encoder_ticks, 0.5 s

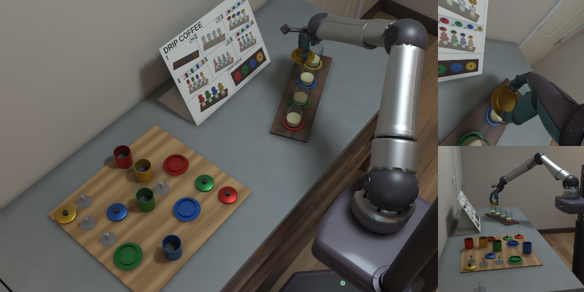R joints 59 60 33 70 -69 31 56, 582 -453 1006, 0 0 -100, 62 -78 0, 54, tips 15 13 125, 24 81 126, 7 82 125, -10 43 56, -22 42 51. Torso joints 804. Base. Camera -35 720 2180, 39 -46 -80, -76 -65 0
2714,2736,2426,2839,1262,2401,2684,54,15,13,125,24,81,126,7,82,125,-10,43,56,-22,42,51,804,0,0,2048

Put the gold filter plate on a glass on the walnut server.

2724,2872,2476,2574,1330,2490,2518,40,16,26,123,23,75,125,7,75,123,-11,42,56,-21,41,52,803,0,0,2048
